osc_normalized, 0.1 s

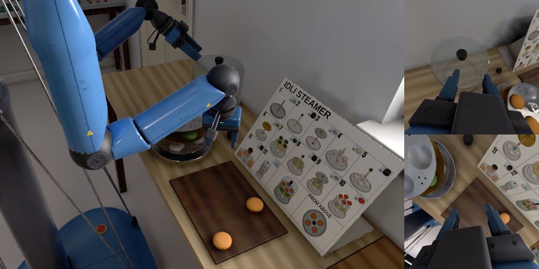R 419 -198 158, 17 16 -97, 81 -59 4, 60. L 533 181 238, 66 -38 -65, -50 -87 0, 52. Base. Camera 16 -785 744, 39 68 -63, 88 -47 5

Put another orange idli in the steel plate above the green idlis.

[0.032, -0.121, -0.077, -0.006, 0.019, -0.095, -0.27, 0.000, 0.000, 0.000, 0.000, 0.000, 0.000, -0.11, 0.000, 0.000, 0.000]
